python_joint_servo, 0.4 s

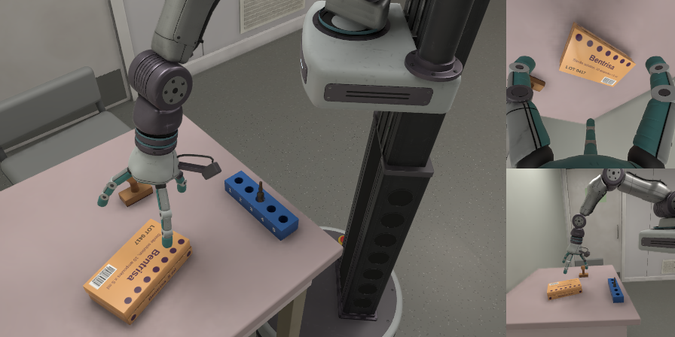R joints -47 58 89 18 -15, 382 352 1016, 17 18 -97, 45 86 24, 119, tips 0 -77 118, 66 38 118, -66 38 118. Torso joints 831. Camera 184 796 1563, 5 -71 -70, -100 -8 0
arm.servo_j([-0.827, 1.020, 1.548, 0.321, -0.255])
arm.gripper.move(0.119)
arm.move_thumb(0.000, -0.077, 0.118)
arm.move_index(0.066, 0.038, 0.118)
arm.move_middle(-0.066, 0.038, 0.118)
torso.move(0.831)

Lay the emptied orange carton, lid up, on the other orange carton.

finish()
